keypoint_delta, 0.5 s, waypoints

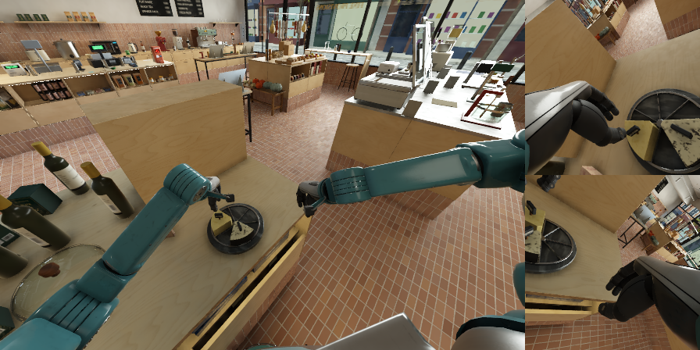R 137 449 355, 0 100 0, -27 0 96, 27, tips 15 26 124, 21 68 126, 4 68 125. L -153 448 377, -1 100 3, 8 3 -100, 26, tips 14 -26 124, 21 -68 126, 4 -68 125. Base. Camera 599, 0 65 76, 100 0 0

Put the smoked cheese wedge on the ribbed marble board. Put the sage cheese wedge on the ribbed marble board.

R500500500501500496499500504t500500500i500500500m500500500 L500500500500500496500500505t500500500i500500500m500500500 B481542543
